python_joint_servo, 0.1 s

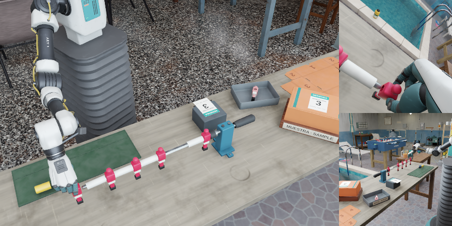R joints 41 31 58 22 -67 3, 583 -529 131, -5 2 -100, 94 -33 -6, 12, tips 15 27 124, 15 64 125, 6 46 62, -10 43 55, -22 42 51. Torso joints 387. Base. Camera 1281 -770 1060, -52 53 -67, 73 68 -2
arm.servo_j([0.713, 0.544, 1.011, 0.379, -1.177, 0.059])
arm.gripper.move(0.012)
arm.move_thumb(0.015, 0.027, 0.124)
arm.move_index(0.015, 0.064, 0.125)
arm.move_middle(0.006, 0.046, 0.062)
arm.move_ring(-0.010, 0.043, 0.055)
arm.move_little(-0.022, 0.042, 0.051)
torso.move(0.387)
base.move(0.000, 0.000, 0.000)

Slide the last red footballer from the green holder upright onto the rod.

arm.servo_j([0.703, 0.510, 1.048, 0.335, -1.191, 0.097])
arm.gripper.move(0.000)
arm.move_thumb(0.016, 0.040, 0.120)
arm.move_index(0.017, 0.052, 0.121)
arm.move_ring(-0.010, 0.044, 0.055)
